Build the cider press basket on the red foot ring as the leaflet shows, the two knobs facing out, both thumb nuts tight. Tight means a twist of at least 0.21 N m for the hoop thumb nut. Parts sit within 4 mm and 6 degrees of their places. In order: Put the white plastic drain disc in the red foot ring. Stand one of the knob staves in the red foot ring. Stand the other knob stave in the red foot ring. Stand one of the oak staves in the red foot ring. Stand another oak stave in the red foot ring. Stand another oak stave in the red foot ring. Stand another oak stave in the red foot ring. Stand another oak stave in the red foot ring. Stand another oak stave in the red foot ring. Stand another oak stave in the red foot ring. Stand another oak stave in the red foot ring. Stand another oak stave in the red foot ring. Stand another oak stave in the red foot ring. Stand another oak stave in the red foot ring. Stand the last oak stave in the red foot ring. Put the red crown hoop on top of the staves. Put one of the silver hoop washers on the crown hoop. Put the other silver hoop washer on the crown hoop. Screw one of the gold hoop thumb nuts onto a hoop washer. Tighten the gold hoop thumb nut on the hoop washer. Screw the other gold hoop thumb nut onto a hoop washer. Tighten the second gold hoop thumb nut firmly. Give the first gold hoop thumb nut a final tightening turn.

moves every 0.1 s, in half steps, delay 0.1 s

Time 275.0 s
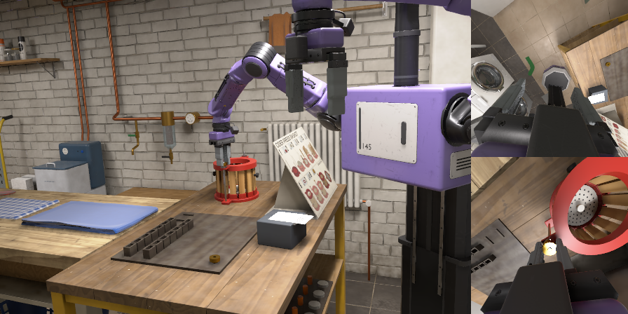C511 R484585653500600500576500565027e520490587 L532518429500600500451500587094e614477438

R501500498499646502500e487520483
R501500498499646502500
R501500498499646502500e487520483
R501500498499644502500
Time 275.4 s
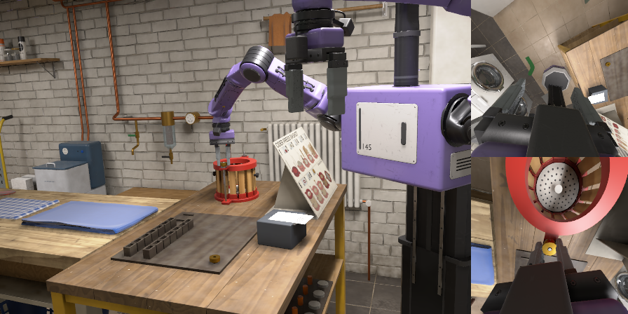C511 R484585653500600500600500492027e517493584 L532518429500600500451500587094e614477438

R499500497499644502500
R499500497499644502500e491516489
R499500497499646502500
R499500497499646502500
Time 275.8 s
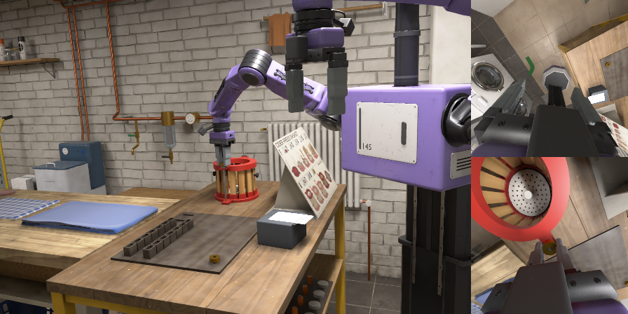C511 R484585653500600500565500424027e516495583 L532518429500600500451500587094e614477438

R499500497499646502500e493514489
R498502499499646502500
R498502499499644502500
R498500499499622502500e496508492
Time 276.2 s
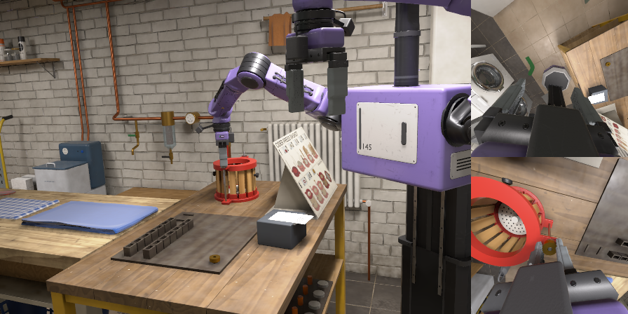C511 R484585652500600500492500400027e515498581 L532518429500600500451500587094e614477438

R498500499501580503500
hold
hold
hold
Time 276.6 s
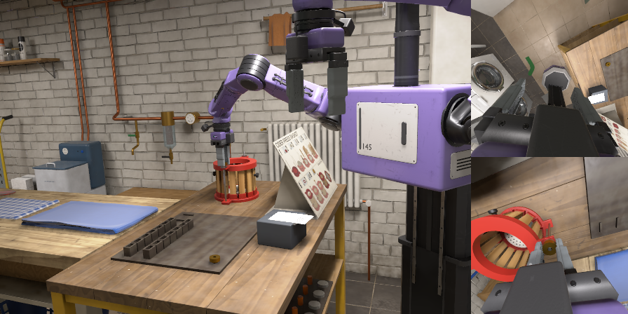C511 R484585652500600500450500413027e514499580 L532518429500600500451500587094e614477438

hold
R498500499500500500500
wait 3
R498500499500500500511
hold
hold
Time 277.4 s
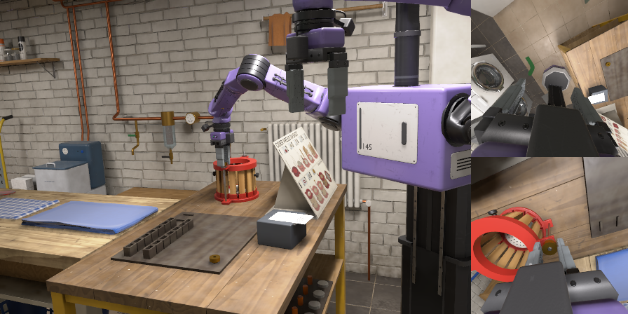C511 R484585652500600500450500414038e514499580 L532518429500600500451500587094e614477438

hold
R502500501500476500500
R502500501500434500500
R500500500500394500500e504492506
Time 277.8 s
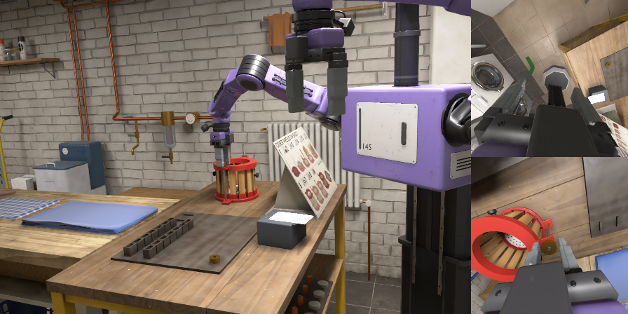C511 R484585652500600500451500413038e514499580 L532518429500600500451500587094e614477438

R500500500500370500500
R500500500500360500500e505492504
R500500500500356500500
R502500501502356501500
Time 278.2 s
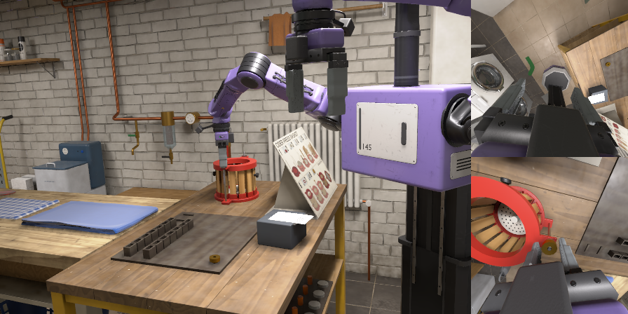C511 R484585652500600500511500401038e515497581 L532518429500600500451500587094e614477438

R502500501502356501500e506488508
R502500501500356500500
R500500500501354498500
R500500500501354498500e509486511
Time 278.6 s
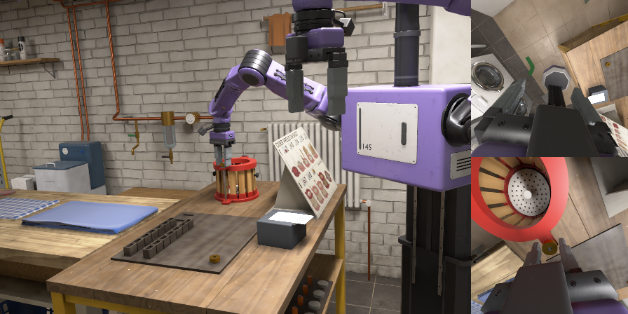C511 R484585652499600500578501437038e516495582 L532518429500600500451500587094e614477438

R500500500500354500500
R500498500500356500500e509486511
R501498498500356500500
R500498500502356501500
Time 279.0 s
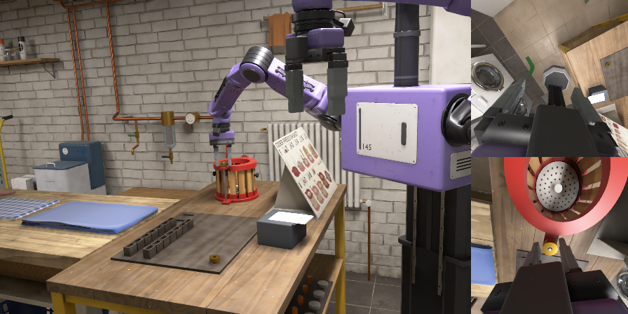C511 R484585652500600500599500511038e517493585 L532518429500600500451500587094e614477438

R500500500502354501500e513482517
R500500500500354500500
R500500500501356498500
R500500500501356498500e516480522
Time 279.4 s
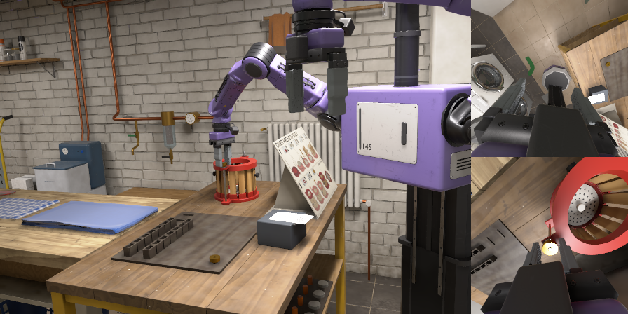C511 R484585652499600500563500578038e520490587 L532518429500600500451500587094e614477438

R500500500502356501500
R502500501502378501500
R500500500500420500500
hold
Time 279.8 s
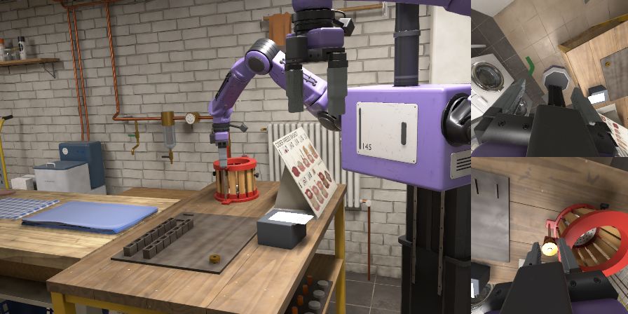C511 R484585653499600500491500600038e522486592 L532518429500600500451500587094e614477438

hold
hold
hold
R503498499500500500462
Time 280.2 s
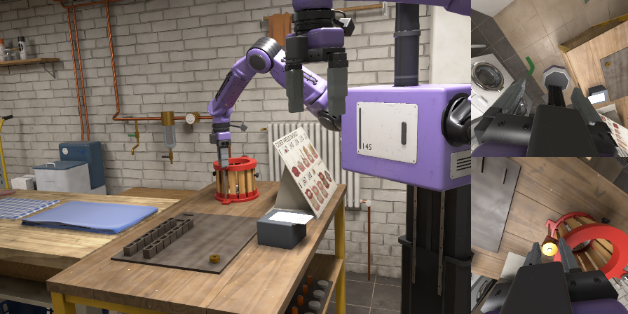C511 R484585652500600500474500597038e523486593 L532518429500600500451500587094e614477438

hold
hold
hold
R502500501500524500500
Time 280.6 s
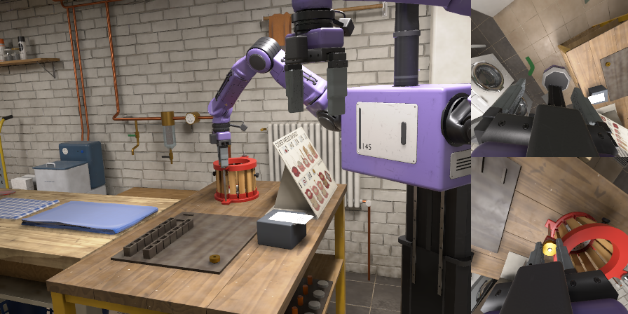C511 R484585652500600500474500597027e523486593 L532518429500600500451500587094e614477438

R502500501500564500500e487514481
R502500501500604500500
R501500498500628500500
R501500498500638500500e479522472
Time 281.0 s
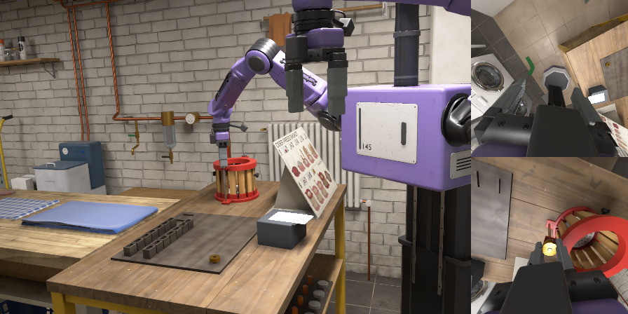C511 R484585652500600500499500600027e522487591 L532518429500600500451500587094e614477438

R501500498500642500500
R501500498500642500500
R501500498500642500500e484522478
R501500498499642502500
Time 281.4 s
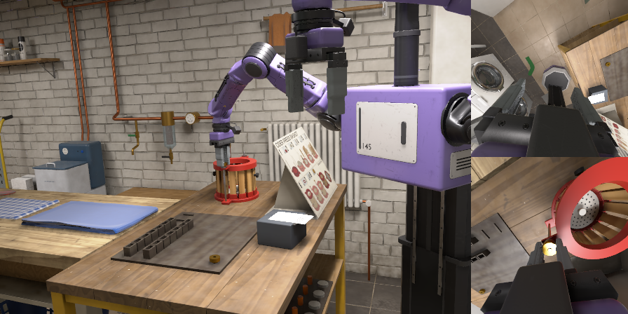C511 R484585653500600500568500573027e519490587 L532518429500600500451500587094e614477438

R501500498499642502500e486522479
R501500498499644502500
R501500498499644502500
R501500498499642502500e492516487
